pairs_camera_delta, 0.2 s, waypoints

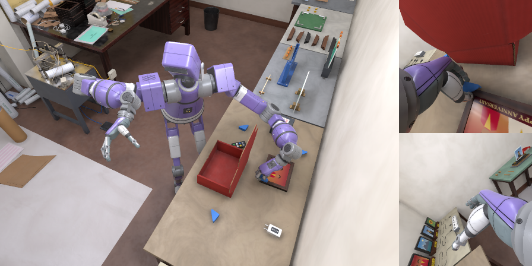R -292 69 998, 43 86 -26, -90 38 -24, 96, tips 15 -12 123, 21 106 124, 4 106 125, -13 107 122. L 335 226 1386, -2 64 76, 94 -25 23, 28, tips 15 -25 124, 24 -67 125, 6 -67 125, -10 -43 56. Base. Camera 1269, 1 -64 -77

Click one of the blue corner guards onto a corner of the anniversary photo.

R: position x=+0 y=+0 z=+0 | L: position x=+0 y=-1 z=-1 rotation rx=-0.1 ry=+0.0 rz=-0.1 grip=-15 thumb thumb_x=+0 thumb_y=-9 thumb_z=-2 index index_x=+0 index_y=+4 index_z=-1 middle middle_x=+0 middle_y=+4 middle_z=-1 ring ring_x=+0 ring_y=+0 ring_z=+0
